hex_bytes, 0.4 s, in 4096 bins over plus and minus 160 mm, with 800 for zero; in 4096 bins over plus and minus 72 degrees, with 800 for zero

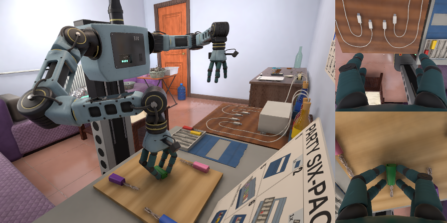R -42 349 452, 0 100 0, -78 -1 -63, 21, tips 19 -19 130, 19 19 131, -19 18 131, -19 -18 130. L 243 154 898, 0 100 0, -57 0 -82, 112, tips 19 66 131, 19 -66 131, -19 -66 131, -19 66 131. Base. Camera 1140, -2 34 94, 100 5 0

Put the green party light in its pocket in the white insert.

800800800800800800F5A8008197FB8007C87F58007CD7F38008367F3800800800800800800000800800800800800800800800800800800800800800800
